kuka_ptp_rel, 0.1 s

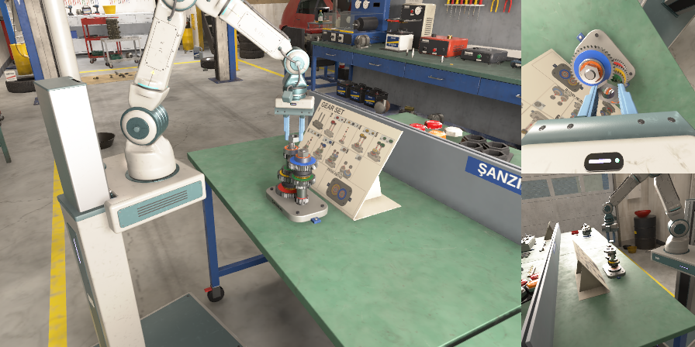R joints 46 17 8 112 -3 51 -73, 402 -281 241, 0 0 -100, -58 81 0, 31. Torso joints 600. Base. Camera -401 -1052 644, 59 68 -43, 75 -66 -2

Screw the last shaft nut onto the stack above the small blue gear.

PTP_REL {A1 -0.62, A2 0.34, A3 0.89, A4 -0.01, A5 -0.45, A6 -0.03, A7 -1.72}
GRIP(20.3)
